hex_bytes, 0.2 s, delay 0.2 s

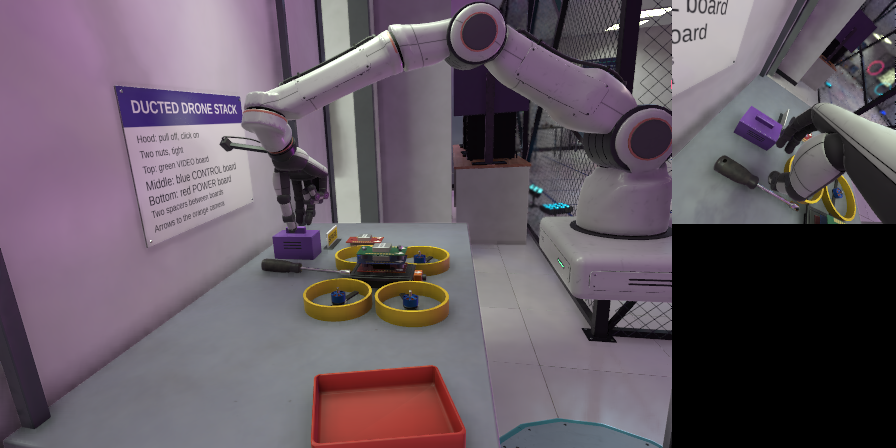R -112 225 949, 0 100 3, 34 -3 94, 46, tips 21 33 176, 34 100 178, 9 101 178, -14 57 94, -30 55 85. Base. Camera 1215, -2 25 97, 100 8 0

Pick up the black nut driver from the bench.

7FA7EF7FE80280981CA93800800800800800800800800800800800800800800800800800800
